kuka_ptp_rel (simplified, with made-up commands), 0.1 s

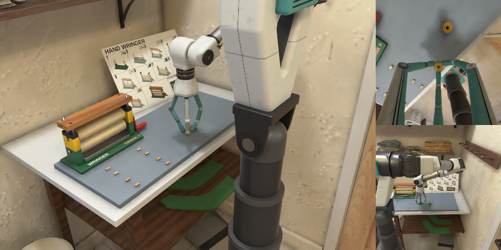R joints 76 54 -117 129 57 -67 -108, 388 -194 74, 0 0 -100, -98 -20 0, 21, tips 0 -16 198, 14 8 198, -16 9 199. Torso joints 508. Base. Camera -306 624 706, 56 -67 -49, -77 -63 -3

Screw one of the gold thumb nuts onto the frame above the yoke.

PTP_REL {A1 1.84, A2 -1.50, A3 1.48, A4 -1.28, A5 3.41, A6 -1.02, A7 -2.18}
GRIP(6.1)
